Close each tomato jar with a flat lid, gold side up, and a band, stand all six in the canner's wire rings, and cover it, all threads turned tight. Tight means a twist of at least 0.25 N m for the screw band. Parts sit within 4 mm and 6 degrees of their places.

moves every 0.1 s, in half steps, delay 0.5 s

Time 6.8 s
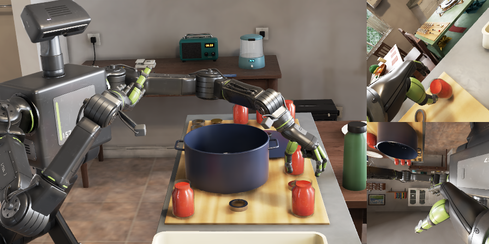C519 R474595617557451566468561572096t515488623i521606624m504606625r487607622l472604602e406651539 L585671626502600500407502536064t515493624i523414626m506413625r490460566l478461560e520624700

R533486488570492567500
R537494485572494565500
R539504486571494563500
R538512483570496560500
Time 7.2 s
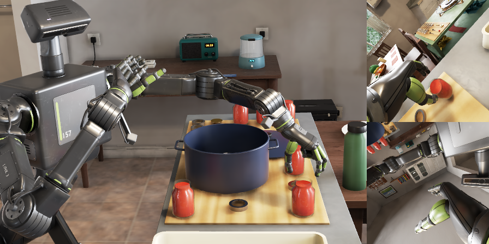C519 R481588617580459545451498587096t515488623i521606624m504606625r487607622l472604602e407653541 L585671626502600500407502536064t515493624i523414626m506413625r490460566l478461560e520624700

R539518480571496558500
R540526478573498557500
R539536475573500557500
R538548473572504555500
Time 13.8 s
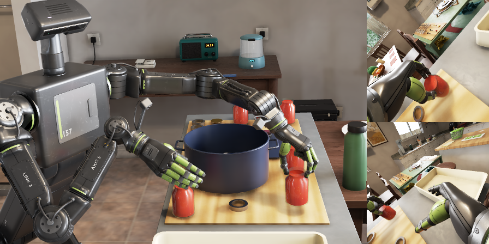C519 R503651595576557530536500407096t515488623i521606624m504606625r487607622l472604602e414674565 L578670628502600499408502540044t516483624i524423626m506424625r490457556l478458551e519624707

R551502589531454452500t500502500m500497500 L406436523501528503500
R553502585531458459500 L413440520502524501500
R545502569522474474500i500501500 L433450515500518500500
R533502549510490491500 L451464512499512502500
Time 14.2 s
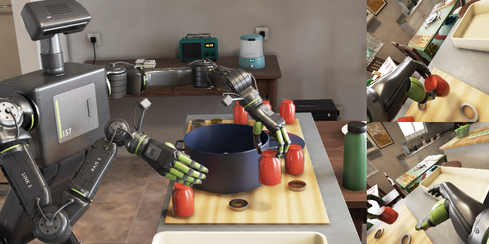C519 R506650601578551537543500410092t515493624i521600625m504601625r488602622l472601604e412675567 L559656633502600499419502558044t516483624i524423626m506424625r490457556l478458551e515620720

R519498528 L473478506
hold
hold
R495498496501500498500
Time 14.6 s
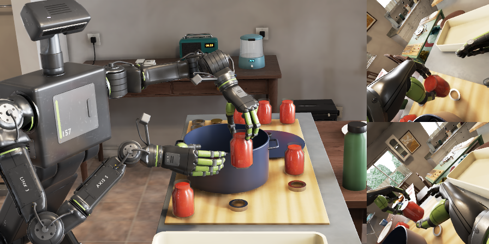C519 R517649620572515568569500427084t515497625i521597625m504598625r488598622l472598606e408681572 L539643638502600499432502574044t515483624i524424626m506424625r490457556l478458551e512615729

R496498498
L496494500
hold
hold
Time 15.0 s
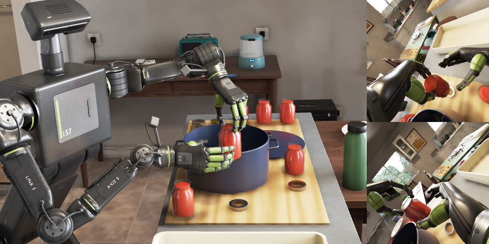C519 R522650628569509572572500431086t515497624i521598625m504597625r488598622l472598606e411682578 L533639640501600498436502577044t515483624i524424626m506424625r490457556l478458551e511614731

R513500521e519494512
R528504540e535492530 L496496498499500502500
R541504552e546484530 L498496499497500503500
R543504553e550476521 L499496502497500503500
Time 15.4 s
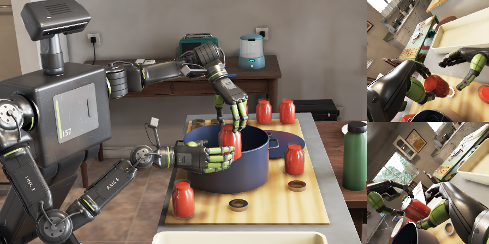C519 R522650627569508572572500431086t515497624i521598625m504597625r488598622l472598606e411682578 L533639639501600498436502577044t515483624i524424626m506424625r490457556l478458551e511614731

R536502543498500499500e547474513 L497494501
R526502531e535478509
R511498515
R500496504
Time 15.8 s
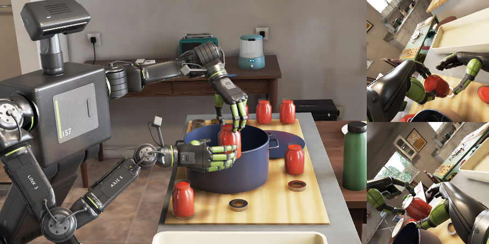C519 R525650632569508572572500431086t515497624i521598625m504597625r488598622l472598606e414681581 L533639639500600498436502577044t515483624i524424626m506424625r490457556l478458551e511614731

hold
Rt500506500i500494500m500494500r500494500l500498501
Rt500512500i500488500m500488500r500488500l501493503
Rt500512500i500489500m500488500r500488500
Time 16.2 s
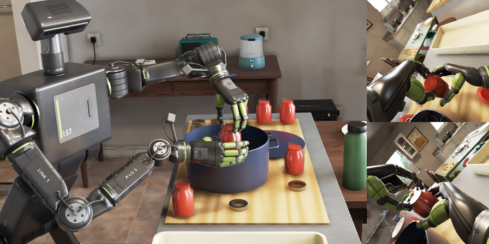C519 R533652641569509572572499431086t515496624i521598625m504597625r488598622l472598606e424677584 L533639639499600497436502577044t515483624i524424626m506424625r490457556l478458551e510614732

Rt500511500i500489500m500488500r500488500l501491502 Lt502483497
Rt500511500i500488500m500488500r500488500l500489501
Rt500499500i500490500m500495500r500495500l500487500
Rt500499500i500500499m500499500r500500499l499494500
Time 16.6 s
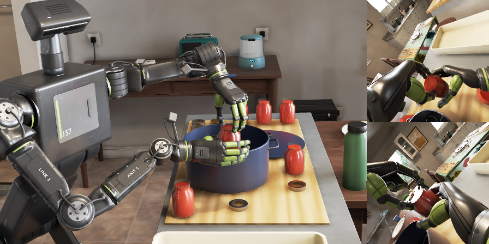C519 R534651642569509572572499431083t515498624i521596626m504596625r488596622l472598606e424676584 L533639639499600497436502577044t515483624i524424626m506424625r490457556l478458551e510614732

Rt500515499i500496499m500498499r500499500l500499500
Rt501532495i500489498m500494498r500496500l500499500
Rt502540491i500483498m500490498r500495500
Rt502537491i500482497r500494499
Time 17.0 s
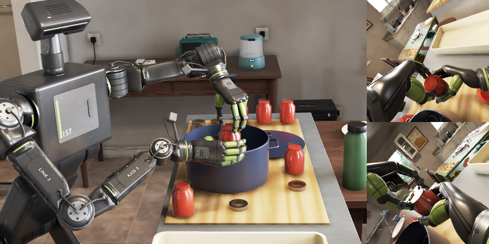C519 R534652642569509572572499431055t515510625i521581626m504581626r487582622l473586609e424676585 L533639639499600497436502577044t515483624i524424626m506424625r490457556l478458551e510614732

Rt501536491i499479496m500487497r501493499l501495501
hold
hold
Rl501497500
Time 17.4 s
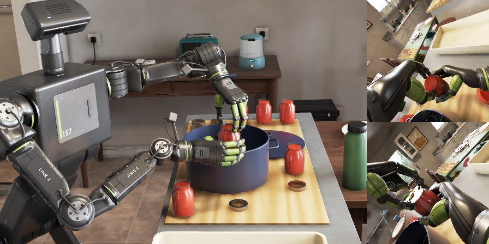C519 R534651642569509572572499431054t516510624i521579625m504580625r487581622l472582609e424676584 L533639639499600497436502577044t515483624i524423626m506424625r490457556l478458551e510614732

L496498500t500487498i499508498m500506498
Lt500496500i500503500m500502500
Lt500501500i500499500m500499500
Ri500481496m501488497r500494499l501496501 Lt500503500i500497500m500497500
R496496498 Lt500505500i500496500m500496500
Rt501535492i500481497 L498496499t499510500i499491500m500490500r500502504l501502502
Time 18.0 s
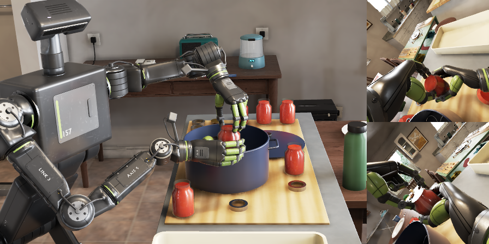C519 R534651642569509572572499431050t516513624i520578625m503579625r488580622l473582609e424676585 L533639639499600497436502577044t516483624i524423626m506424625r490457556l478458551e510614731

Rl501498500 Lt499507500i499492499m500492499r500501503l500501503
Li500496499m500496499r500502507l501502506
L496494500t499500500i500501500m500501500r500500504
L494472508i500503500r500500504l500500502
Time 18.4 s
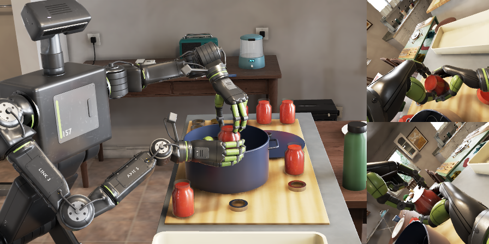C519 R534652642569509572572499431050t516513624i520578625m504579625r487580622l472583609e424676585 L533639639499600497436502577049t516485624i524420626m506421626r490457556l478458551e510614732

L494448524500496500500r500500502l500500502
Rt500534492l502497500 L495444559500484500500i500501500r500500502
L491452592500474500500l501501502
L491472613500468500500r500501501
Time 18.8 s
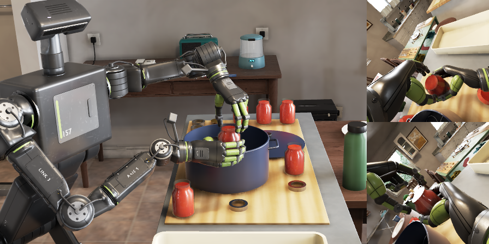C519 R534652642569509572572500431050t516513624i520579625m504579625r487580622l472583609e424676585 L533639639499600497436502577065t516492624i524412625m506413625r490459561l478460556e510614732

L490492620502466501500r500501501
L492504621502464501500l500500501
L491508618502462501500
L491510618502460501500
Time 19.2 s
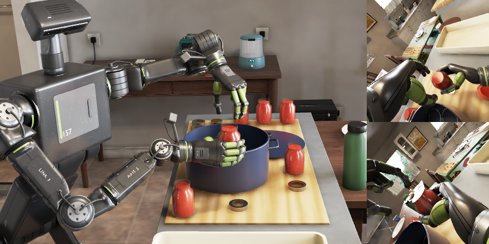C519 R534652642569509572572500431050t515513624i521578625m504579625r487580622l473583609e424676585 L532629648499600496431502572062t515492624i523415625m506415625r490459565l478461558e508612735

L490510620502458501500e406514562
L491510622503458499500e406518553
L492510621503458499500e404516542
L491508618502456501500e411514531
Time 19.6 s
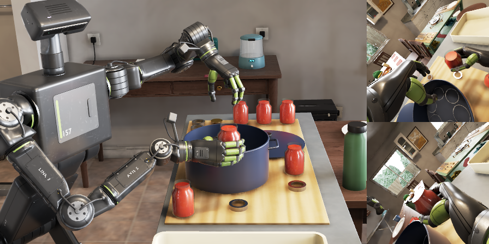C519 R534652642569509572572499431050t515513624i521578625m504579625r487580622l473583609e424676585 L531628674500600496414502551062t515492624i524415625m506415625r490460566l479461559e494613753

L490510620502454501500e413516526
L492510621502456501500
L493514619502456501500
L492522616503456499500
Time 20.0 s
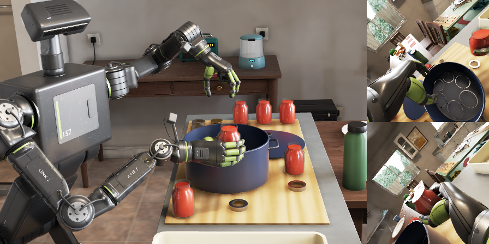C519 R534652642569509572572499431050t515513624i521578625m504579625r487580622l473583609e424677584 L529631700501600497403502523062t515492624i524415625m506415625r490460566l479461560e473616766

L492536612503456499500e433512504
L493554603502456501500e443516502
L494572591502458501500
L495590572503460499500
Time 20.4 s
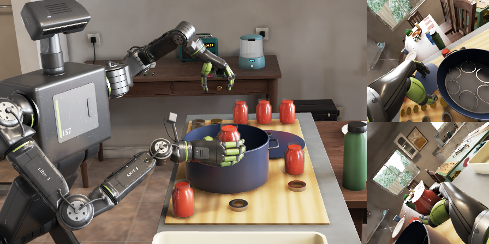C519 R534652642569509572572499431050t515513624i521578625m504579625r487580622l473583609e424676584 L528634724501600498400501493062t515492624i524415625m506415625r490460566l479461560e454619772

L496602550503460499500e482512497
L498612530503462499500e499518497
L499616513501464498500e512518498
L499614502501466498500e524516499
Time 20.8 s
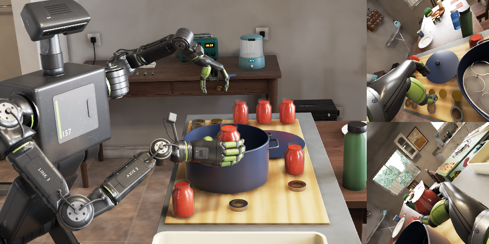C519 R533652642569509572572499431050t515513624i521578625m504579625r487580622l473583609e424677584 L526644751501600499410501457062t515492624i524415625m506415625r490460566l479461560e440621773

L498606499502470501500e533520499
L499584497502478501500e531520498
L499558497500486500500
L498528499500492500500
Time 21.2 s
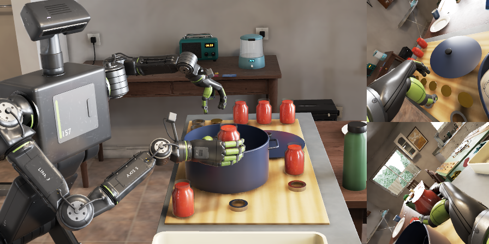C519 R533651642569509572572499431050t515513624i521578625m504579625r487580622l473583609e424676584 L525664761501600500423501436062t515492624i524415625m506415625r490460566l479461560e434624772

hold
hold
hold
L499498497
